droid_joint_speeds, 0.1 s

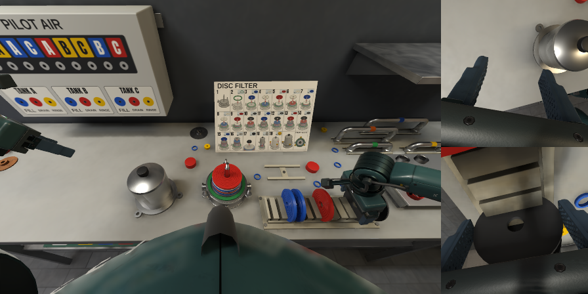R joints 58 80 -86 120 -125 84 -43, 329 -425 60, 1 -35 -94, 100 0 0, 97. L joints 131 100 -117 123 -88 81 0, 379 398 271, 38 -18 -91, -42 -91 0, 61. Torso joints 493. Base. Head 0 47. Camera 109 0 561, 68 0 -73, 0 -100 0

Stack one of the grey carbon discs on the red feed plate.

[0.15, 0.14, 0.16, 0.19, 0.19, 0.23, -0.09, 0.21, 0.00, 0.01, 0.00, 0.00, 0.00, 0.00, -0.01, 0.45, 0.000, 0.000, 0.000, 0.00, 0.00, 0.00]
